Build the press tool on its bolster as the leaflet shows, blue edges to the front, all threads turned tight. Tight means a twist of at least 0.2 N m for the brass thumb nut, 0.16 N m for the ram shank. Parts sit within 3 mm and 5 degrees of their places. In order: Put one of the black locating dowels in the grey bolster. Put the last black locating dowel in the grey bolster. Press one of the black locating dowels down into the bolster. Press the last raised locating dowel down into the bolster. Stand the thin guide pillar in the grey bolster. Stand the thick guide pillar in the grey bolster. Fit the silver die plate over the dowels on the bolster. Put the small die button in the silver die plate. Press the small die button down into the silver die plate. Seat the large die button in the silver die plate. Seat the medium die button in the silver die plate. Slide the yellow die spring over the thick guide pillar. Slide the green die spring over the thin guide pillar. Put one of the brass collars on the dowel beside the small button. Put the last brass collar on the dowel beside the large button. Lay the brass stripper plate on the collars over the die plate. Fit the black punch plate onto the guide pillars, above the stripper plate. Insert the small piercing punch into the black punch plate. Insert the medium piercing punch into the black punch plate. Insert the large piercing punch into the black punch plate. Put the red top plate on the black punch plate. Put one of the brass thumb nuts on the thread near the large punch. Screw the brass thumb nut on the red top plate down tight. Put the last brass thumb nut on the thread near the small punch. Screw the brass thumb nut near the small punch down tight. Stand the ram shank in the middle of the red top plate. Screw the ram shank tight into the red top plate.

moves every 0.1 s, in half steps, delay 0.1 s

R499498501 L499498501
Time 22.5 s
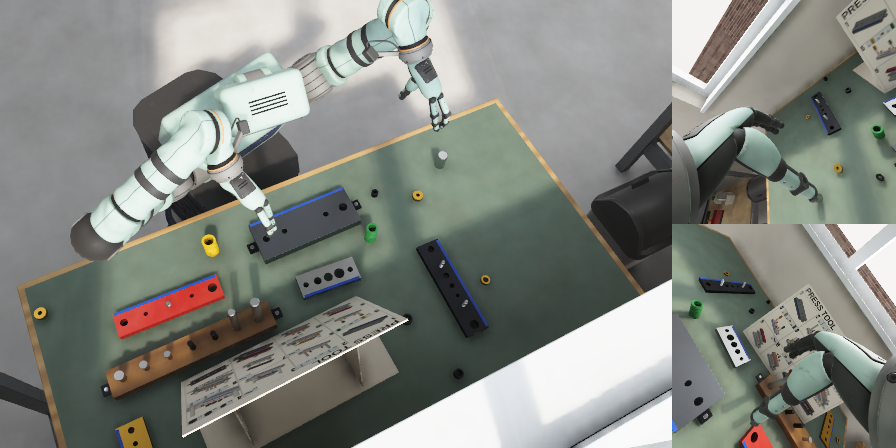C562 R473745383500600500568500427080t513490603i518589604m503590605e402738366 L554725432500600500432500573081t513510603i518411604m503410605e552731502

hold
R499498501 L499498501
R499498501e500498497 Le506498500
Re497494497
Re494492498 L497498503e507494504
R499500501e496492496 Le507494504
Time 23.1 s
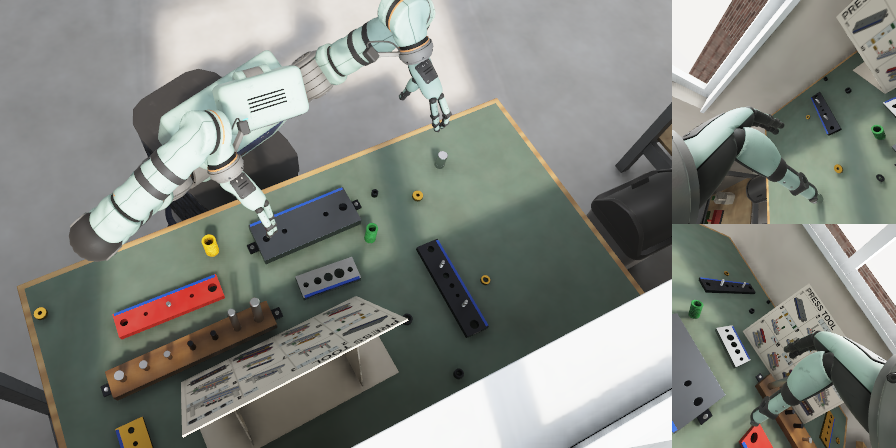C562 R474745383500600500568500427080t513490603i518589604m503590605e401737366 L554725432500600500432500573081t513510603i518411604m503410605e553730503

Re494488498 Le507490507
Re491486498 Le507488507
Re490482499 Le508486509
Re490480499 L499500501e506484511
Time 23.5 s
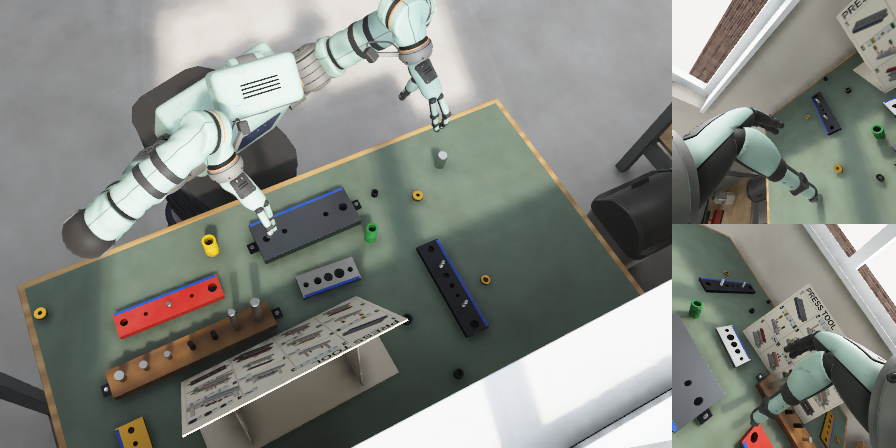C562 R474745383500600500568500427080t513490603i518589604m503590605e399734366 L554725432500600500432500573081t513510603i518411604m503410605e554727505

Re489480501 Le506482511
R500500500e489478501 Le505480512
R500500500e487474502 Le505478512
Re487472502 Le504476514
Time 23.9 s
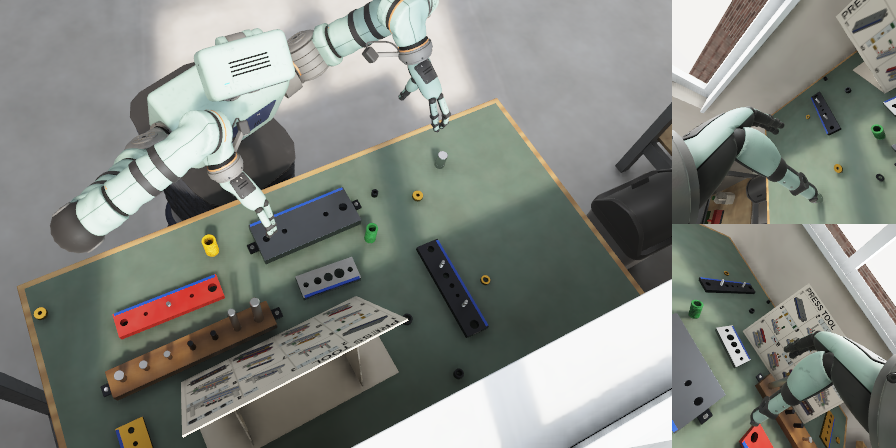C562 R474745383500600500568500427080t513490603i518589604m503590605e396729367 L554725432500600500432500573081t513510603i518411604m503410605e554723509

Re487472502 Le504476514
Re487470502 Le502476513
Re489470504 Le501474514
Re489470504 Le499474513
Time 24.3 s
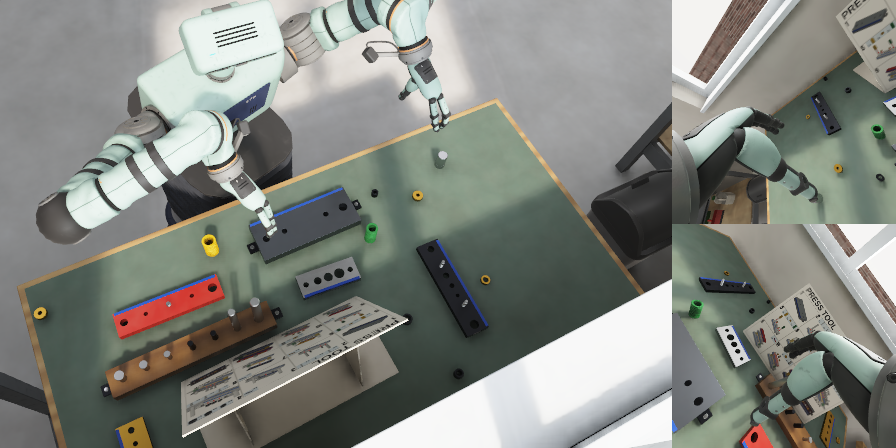C562 R474745383500600500568500427080t513490603i518589604m503590605e393722368 L554725432500600500432500573081t513510603i518411604m503410605e555717512

Re492470503 Le501476511
Re492470503 Le499474510
Re493470505 Le499474510
Re495472503 Le499474510
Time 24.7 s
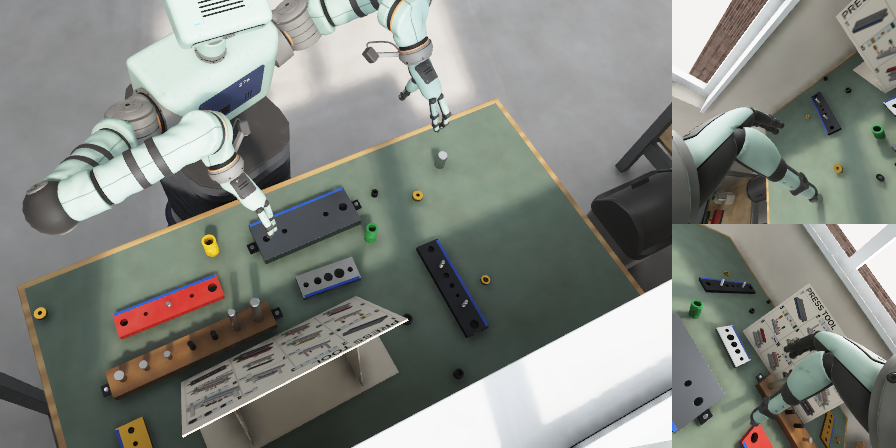C562 R474745383500600500568500427080t513490603i518589604m503590605e390714369 L554725432500600500432500573081t513510603i518411604m503410605e554710516

Re495472503 Le498472509
Re495472503 Le499474507
Re497472503 Le499476507
Re497472503 Le498474506
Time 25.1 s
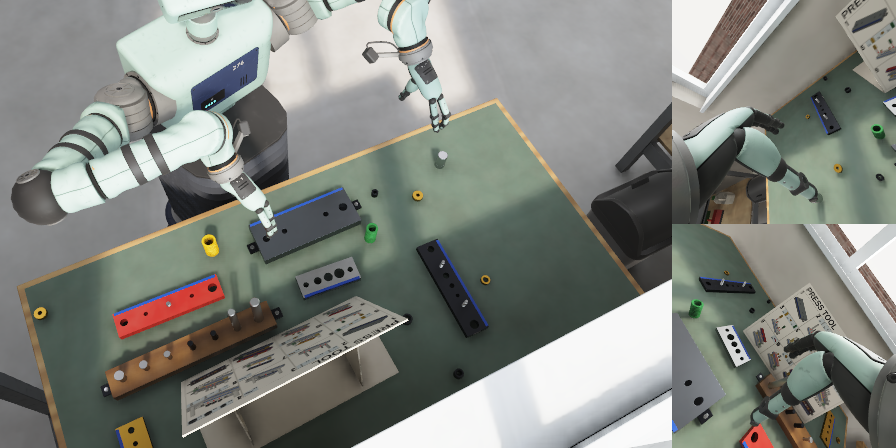C562 R474745383500600500568500427080t513490603i518589604m503590605e389708370 L554725432500600500432500573081t513510603i518411604m503410605e554704519

Re499476501 Le498476506
R497496503e499478501 Le499478504
Re499478501 L499496501e499478504
Re501478501 Le499478504
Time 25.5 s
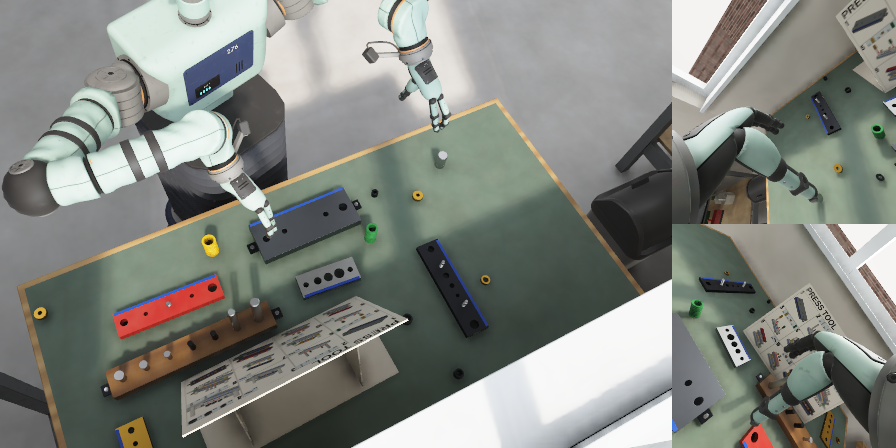C562 R474745383500600500568500427080t513490603i518589604m503590605e388702371 L554725432500600500432500573081t513510603i518411604m503410605e553698520

Re501476501 Le500478503
Re501474501 L497496503e497474503
Re501476501 Le497476503
Re503482500 Le499480501
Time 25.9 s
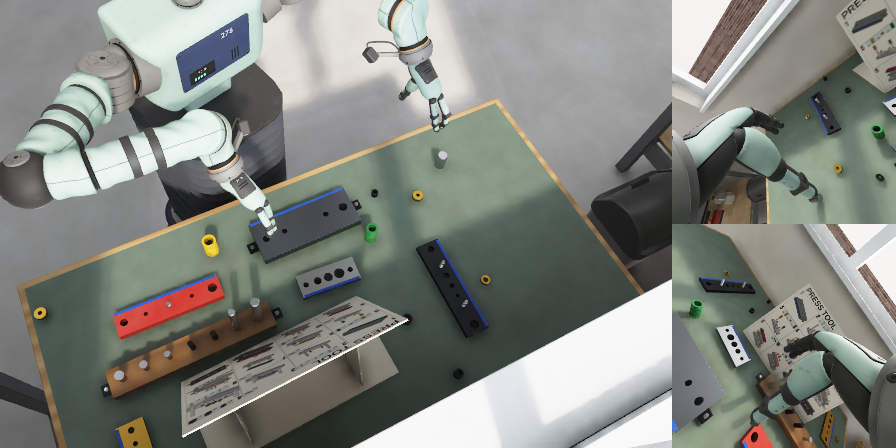C562 R474745383500600500568500427080t513490603i518589604m503590605e388696371 L554725432500600500432500573081t513510603i518411604m503410605e553692522

Re503482500 Le500480500
R499496501e503478500 L499496501e500478500
Re503482500 Le499482501
Re501488501 Le499486499
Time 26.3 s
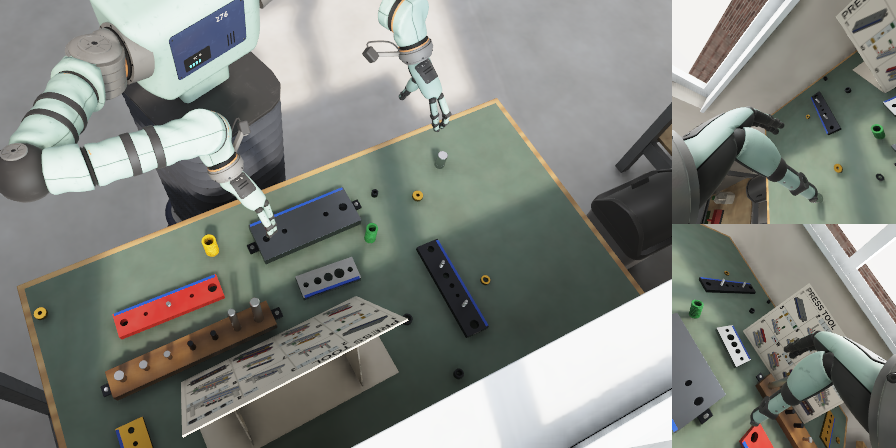C562 R474745383500600500568500427080t513490603i518589604m503590605e388691372 L554725432500600500432500573081t513510603i518411604m503410605e553687522

Re503492500 Le500492497
R500492500
Re501492501 L499494501e500490497
Le500494497
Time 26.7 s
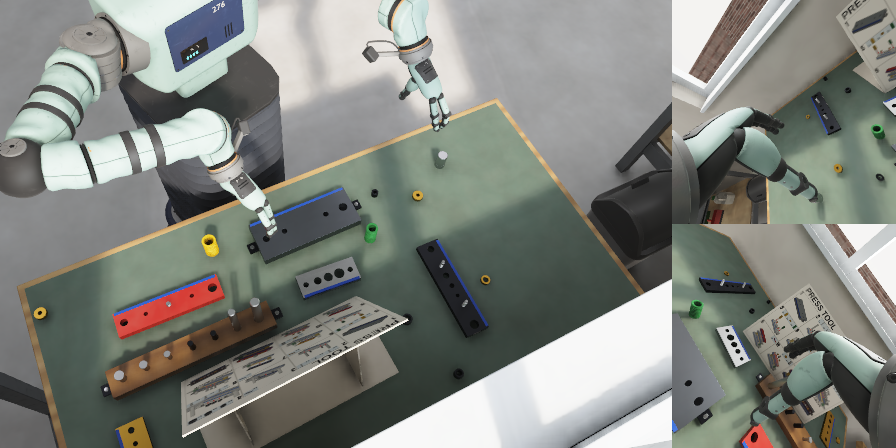C562 R474745383500600500568500427080t513490603i518589604m503590605e389689372 L554725432500600500432500573081t513510603i518411604m503410605e552685523

hold
hold
hold
hold
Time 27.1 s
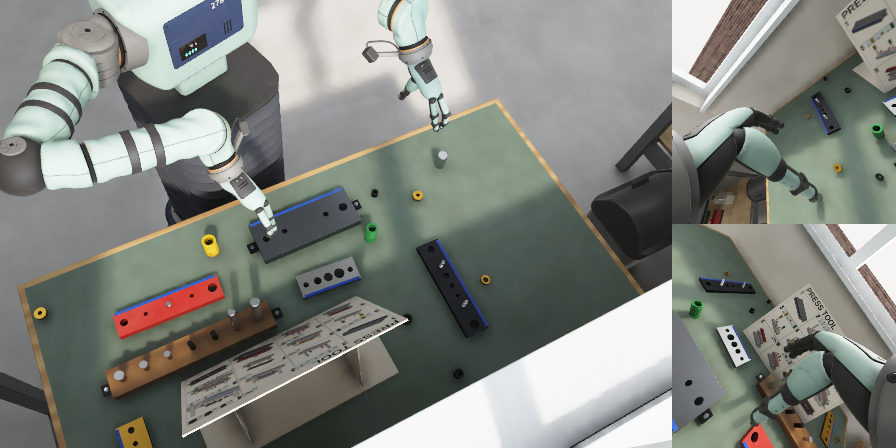C562 R473745383500600500568500427080t513490603i518589604m503590605e389688372 L554725432500600500432500573081t513510603i518411604m503410605e552684523

hold
hold
R497496503
R498496506501500499500
R501500511508502497500
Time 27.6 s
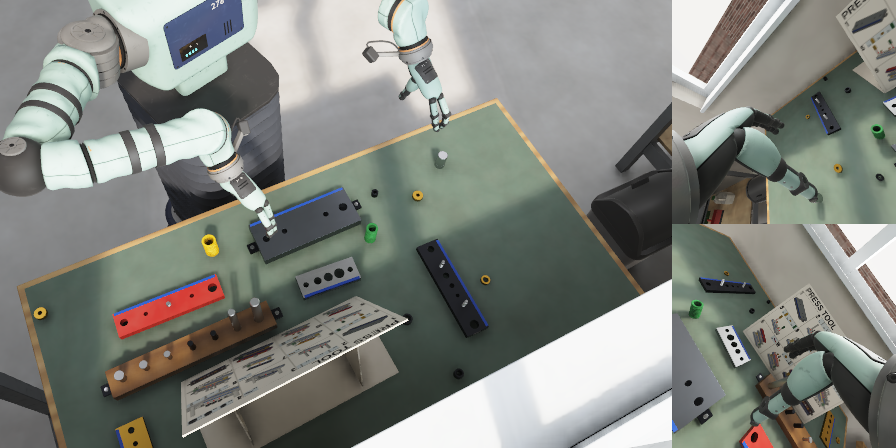C562 R474745383500600500568500427080t513490603i518589604m503590605e389688372 L554725432500600500432500573081t513510603i518411604m503410605e552684523

R504504520518506495500e501504499
R509508529529508491500e501508499
R512508540540512488500e497512497
R516506551551518484500e497516497
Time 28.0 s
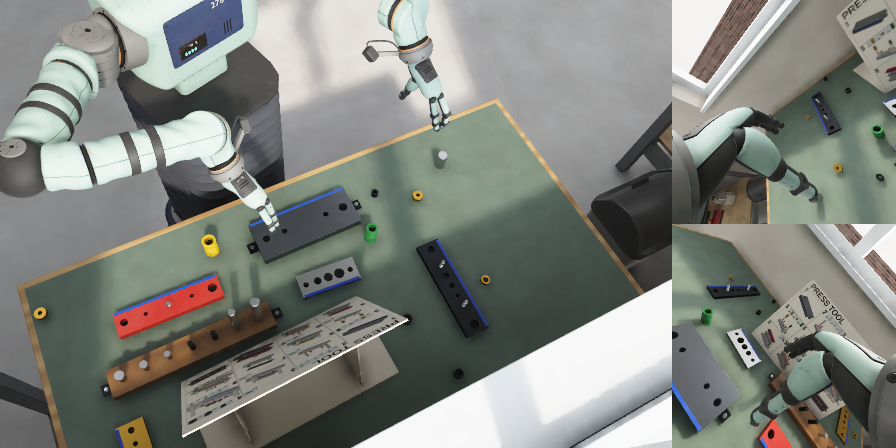C562 R475746387504599514566507425080t513490603i518589604m503590605e388689371 L554725432500600500432500573081t513510603i518411604m503410605e552684523

R521500558563524483500e496522496
R524490564574528480500e491522498
R530476566585536479500e491524498
R536458559597544481500e488526495
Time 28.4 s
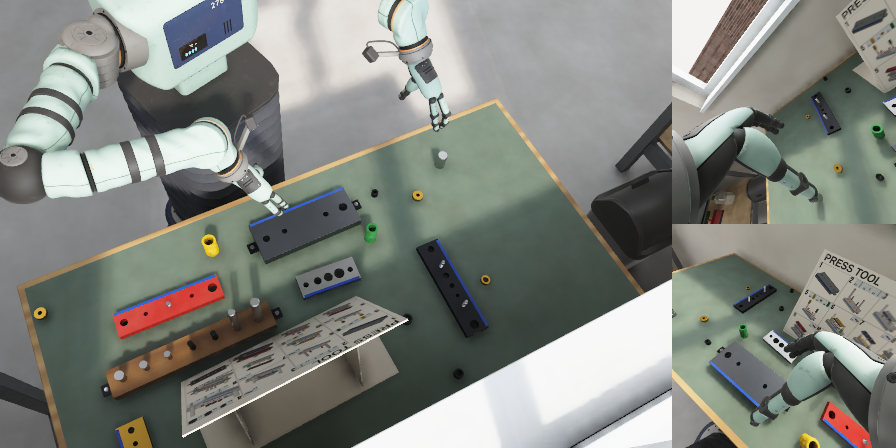C562 R480747401522581554555536425080t513490603i518589604m503590605e387693371 L554725432500600500432500573081t513510603i518411604m503410605e552684523

R543442546607552482500e487528497
R546428527617560483500e489536498
R546414496627566484500e480536498
R544412459635570486500e482538500
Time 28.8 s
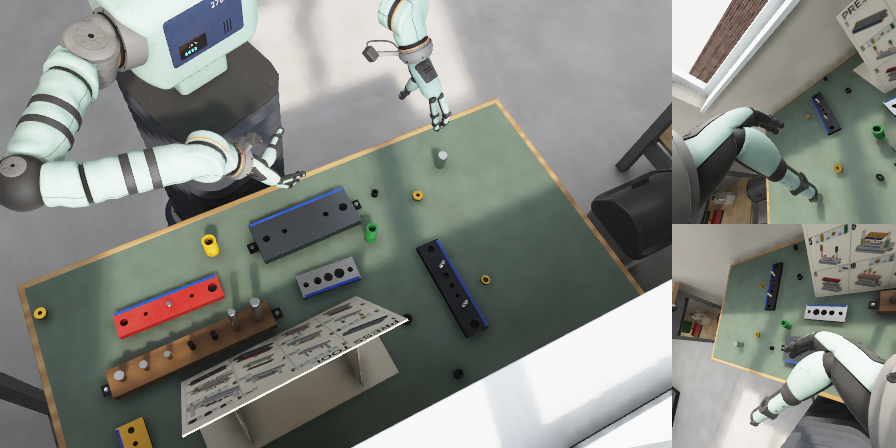C562 R491733412558518580538581455080t513490603i518589604m503590605e385699370 L554725432500600500432500573081t513510603i518411604m503410605e552684523

R538416421641572488500e483538501
R525430386647576488500
R509452356649578488500
R490480339649578485500
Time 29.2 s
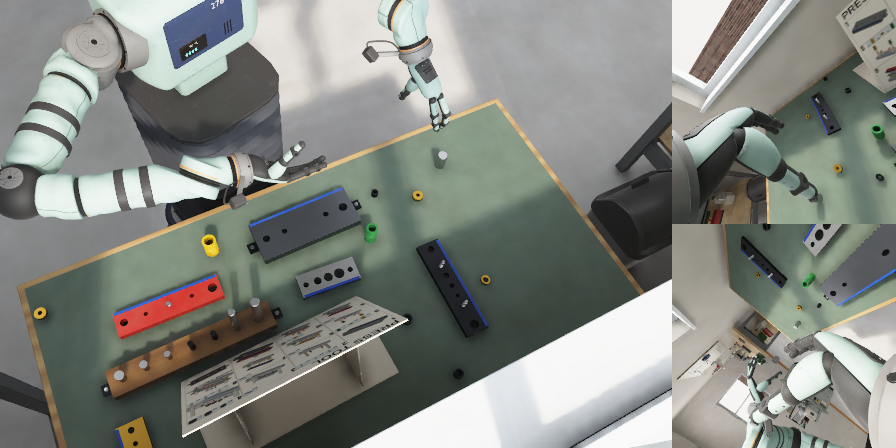C562 R501713393587453516541586531080t513490603i518589604m503590605e381706370 L554725432500600500432500573081t513510603i518411604m503410605e552684523

R470506332649578479500
R453528339646578474500e485534505
R436548355640576471500e488524505
R423560379633576468500e488522505
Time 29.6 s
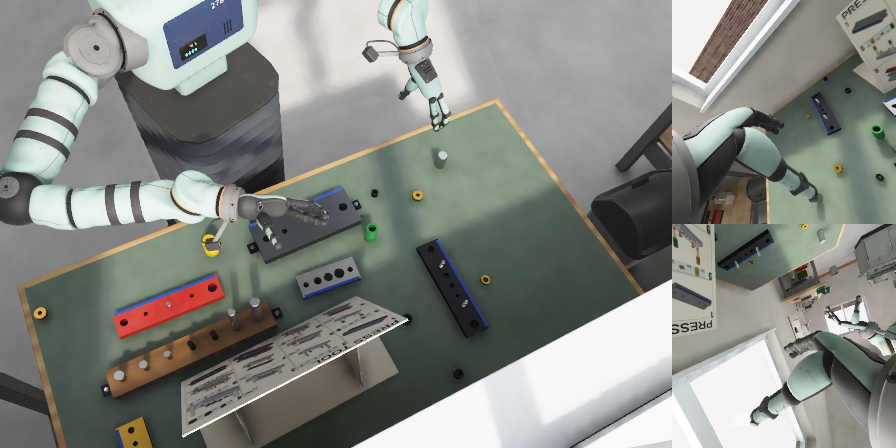C562 R495715354561481423579516559080t513490603i518589604m503590605e376713371 L554725432500600500432500573081t513510603i518411604m503410605e552684523

R419570407623576467500e490522505
R419572431611574468500
R421570457602572470500
R424568478590570473500
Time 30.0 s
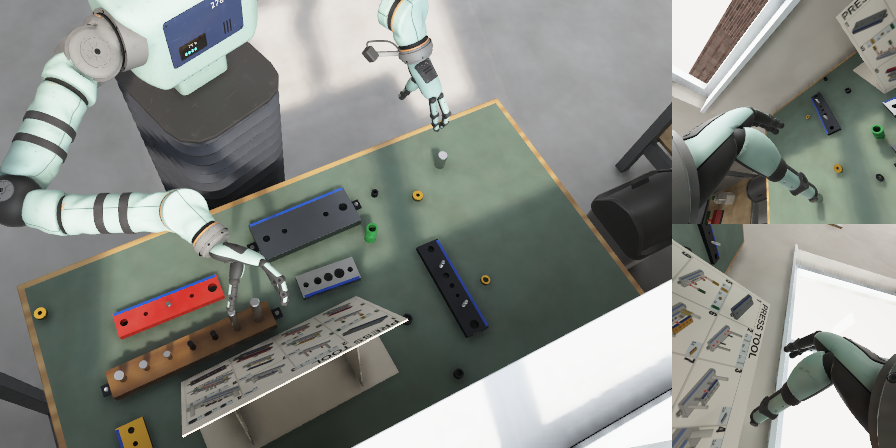C562 R476733331517555418593463495080t513490603i518589604m503590605e373718373 L554725432500600500432500573081t513510603i518411604m503410605e552684523

R432560496579564479500
R439552505570558481500e495514503
R447542512560552486500e497514503
R456532517550544491500e497512503
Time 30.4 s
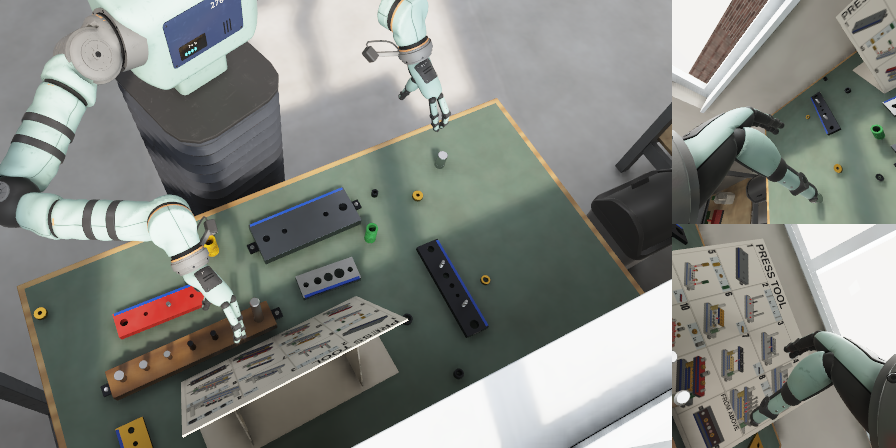C562 R460749330501593463568472432080t513490603i518589604m503590605e371721374 L554725432500600500432500573081t513510603i518411604m503410605e552684523

R464524519539536495500e497510503
R471516517530528497500e499508501
R480510514521520497500e499506501
R489504509513512498500e503504500
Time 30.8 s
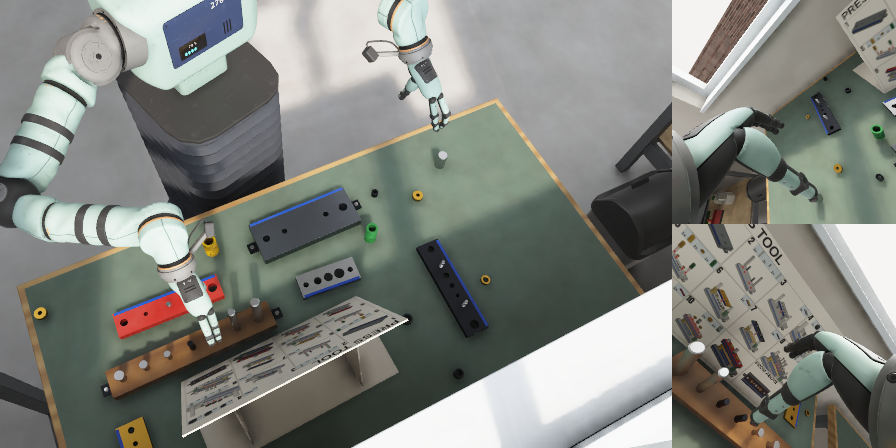C562 R452755334500600494544495411080t513490603i518589604m503590605e369723375 L554725432500600500432500573081t513510603i518411604m503410605e552684523

R496500504
R497498503501500501500
hold
hold
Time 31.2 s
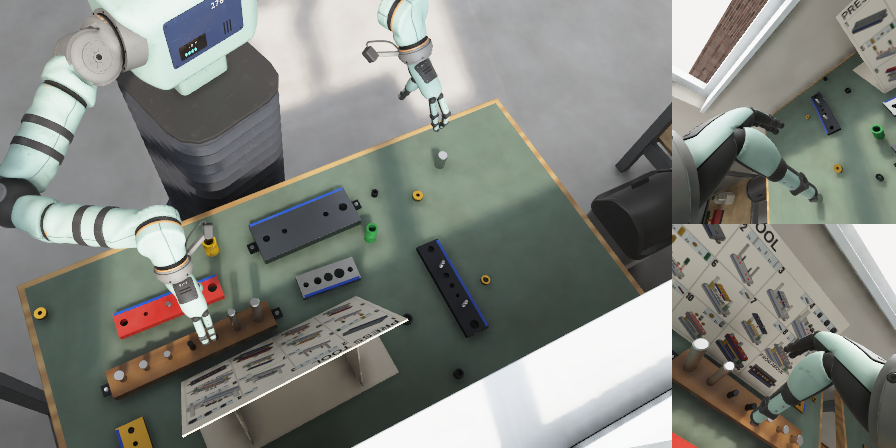C562 R451757335500600500539500408080t513490603i518589604m503590605e369723375 L554725432500600500432500573081t513510603i518411604m503410605e552684523

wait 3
R499494504
R499492504
hold
hold
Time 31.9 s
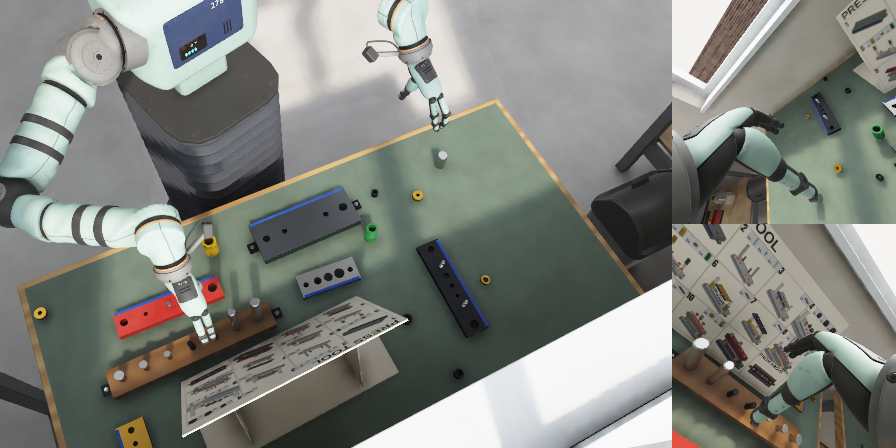C562 R451756336500600500540500408080t513490603i518589604m503590605e369723375 L554725432500600500432500573081t513510603i518411604m503410605e552684523

hold
hold
Ri501500500
Rm501500500
Ri502500500m502500500
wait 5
R493510499t500505501i500492501m500494500
R483528495t500511501i500486501m500489500
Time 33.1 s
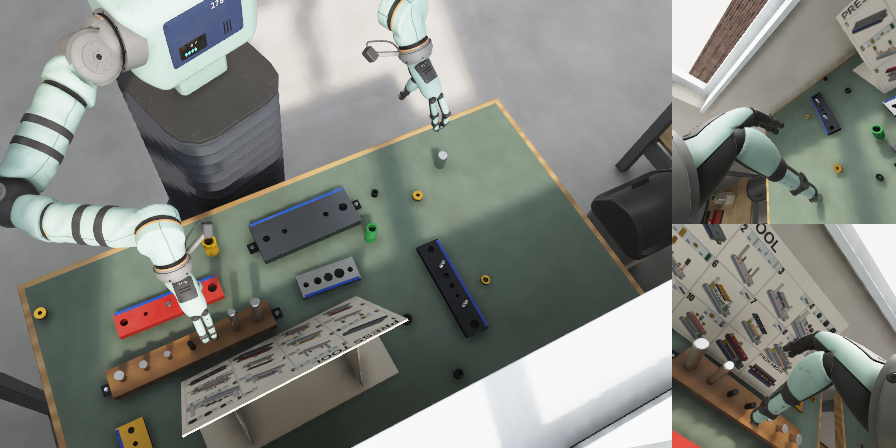C562 R451756336500600500540500408080t513490603i520589604m505589605e369723375 L554725432500600500432500573081t513510603i518411604m503410605e552684523

R468550488499498501500t500512501i500487501m500488500
R458568484500496500500t500512500i500489500m500488500
R458574484500494500500t500511500i500489500m500488500
R464570487t500512500i500490500m500488500
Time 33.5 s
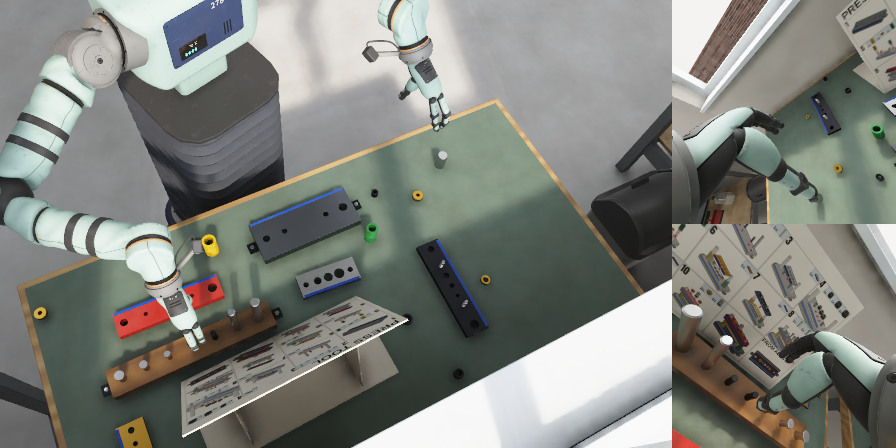C562 R443769332500600500542501409056t513504605i520572606m505575605e364726378 L554725432500600500432500573081t513510603i518411604m503410605e552684523

R477562493499498499500t500512500i500489500m500488500
R490552499499496499500t500511500i500495500m500490500
R496538502t500503500i500495500m500495500
R499524501t500503500m500497500
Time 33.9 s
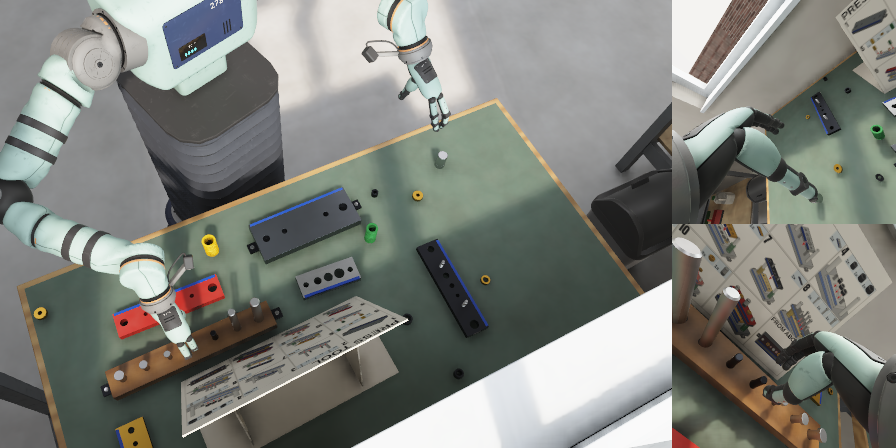C562 R439783331500600500544500410031t513517605i520561606m505561605e360732381 L553725432500600500432500573081t513510603i518411604m503410605e552684523

Rt500504499i500496499m500498499
R500500503t501517496i499491498m500491498
Rt500503499i500498499m500498499
Rt500497501i500502501m500502501
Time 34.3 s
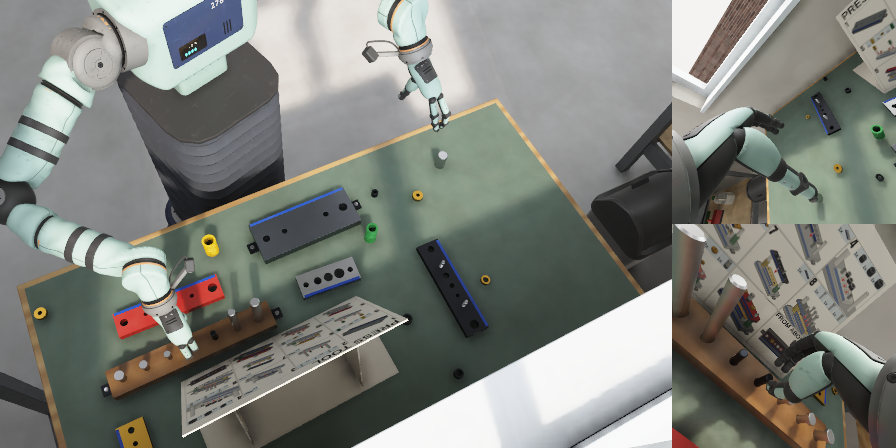C562 R439786331500600500544500410016t513526603i519554604m505555604e360734382 L554725432500600500432500573081t513510603i518411604m503410605e552684523

Ri501505501m500504501
hold
hold
hold
R499504501
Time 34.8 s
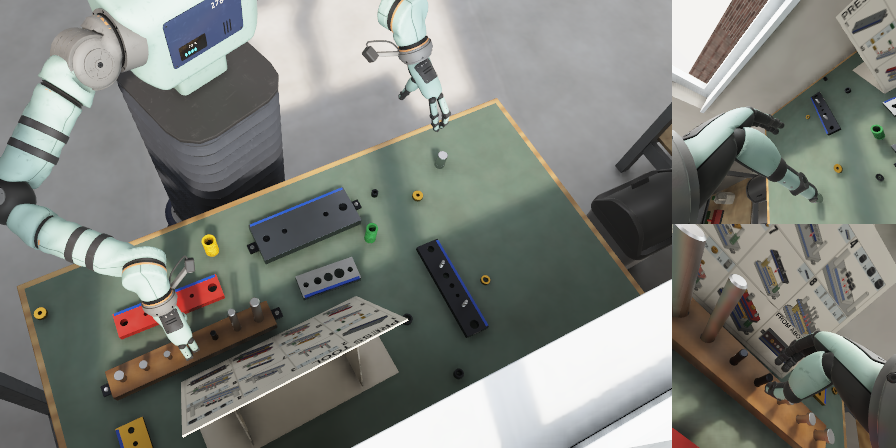C562 R439786330500600500544500410025t513520605i520559605m505558605e360734382 L554725432500600500432500573081t513510603i518411604m503410605e552684523

R499512501
R499520501
R500522503
R501518501
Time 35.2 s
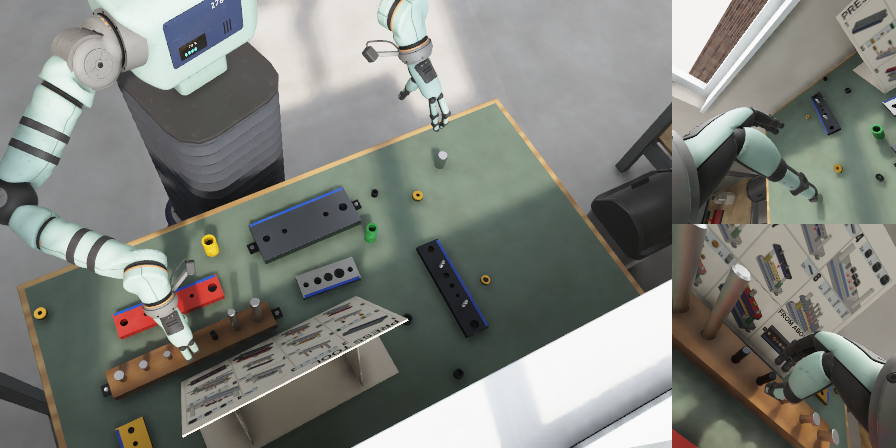C562 R439789330500600500544500410026t513520605i520559605m505559605e361736382 L554725432500600500432500573081t513510603i518411604m503410605e552684523

R500514500
hold
R500498503500500500500
hold
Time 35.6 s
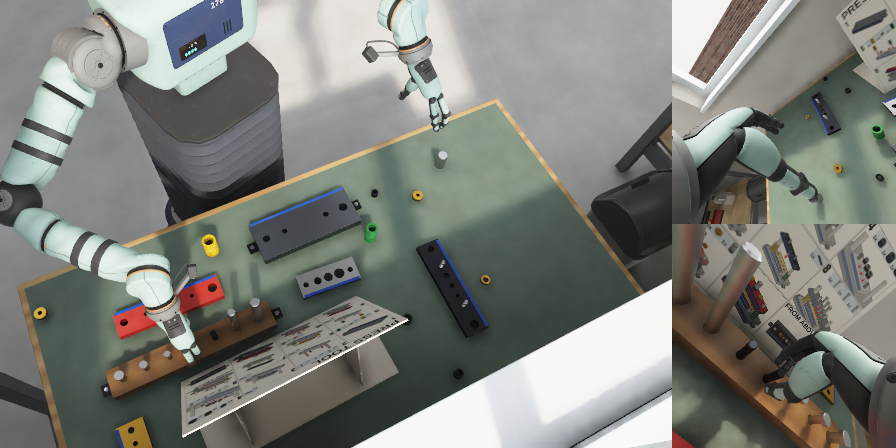C562 R439792330500600500544500410026t513520605i520559605m505559605e362738383 L554725432500600500432500573081t513510603i518411604m503410605e552684523

hold
Rt500504500i500497500m500498500
Rt500506500i500495500m500495500
Rt500506500i500495500
Rt500505500i500495500m500495500
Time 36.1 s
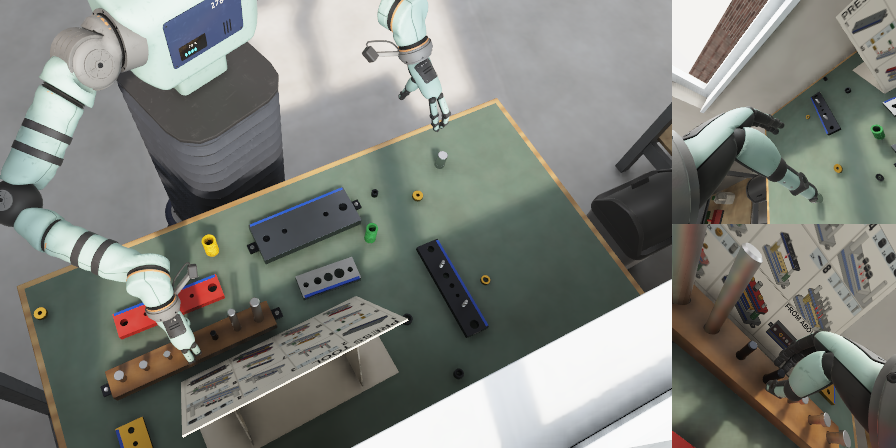C562 R439792330500600500544500410018t513524605i520555605m505555605e362738382 L554725432500600500432500573081t513510603i518411604m503410605e552684523

Rt500505500i500495500m500495500
Rt500505500i500495500m500495500
Rt500505500i500494500m500495500
Rt500505500i500494500m500495500
